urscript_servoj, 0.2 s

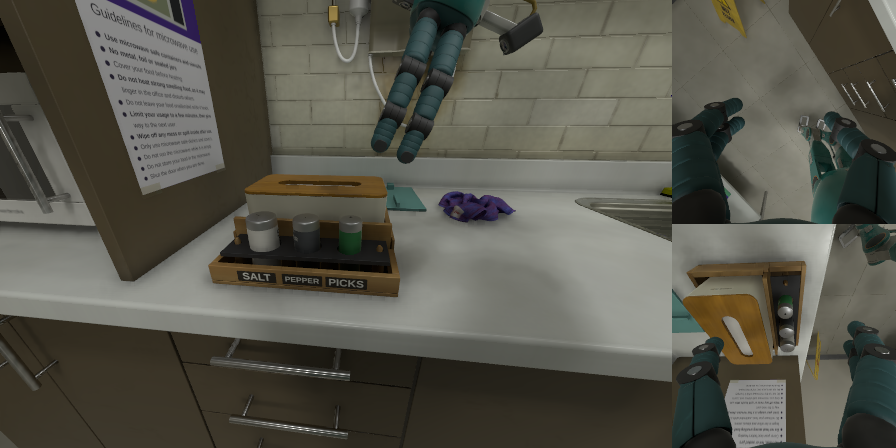R joints 62 93 -36 130 103 -75 -85, 379 -251 1059, 25 27 -93, -77 64 -2, 126, tips 0 -77 144, 12 76 145, -12 76 145. L joints 59 126 -34 135 -67 75 -42, 301 379 1113, 26 7 -96, 18 -98 -2, 90, tips 0 54 145, 12 -53 146, -12 -53 147. Torso joints 483. Base. Head -34 24. Camera 185 -52 1072, 76 -51 -41, -56 -83 0
servoj([1.0839, 1.6199, -0.6350, 2.2612, 1.7893, -1.3019, -1.4817]) # right
rq_move(0) # right
set_thumb([0.000, -0.077, 0.144]) # right
set_index([0.012, 0.076, 0.145]) # right
set_middle([-0.012, 0.076, 0.145]) # right
servoj([1.0339, 2.2009, -0.5885, 2.3612, -1.1656, 1.3077, -0.7352]) # left
rq_move(73) # left
set_thumb([0.000, 0.054, 0.145]) # left
set_index([0.012, -0.053, 0.146]) # left
set_middle([-0.012, -0.053, 0.147]) # left
set_torso([0.483])
set_base([0.000, 0.000, 0.0000])
set_head([-0.5934, 0.4188])

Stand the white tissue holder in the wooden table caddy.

halt
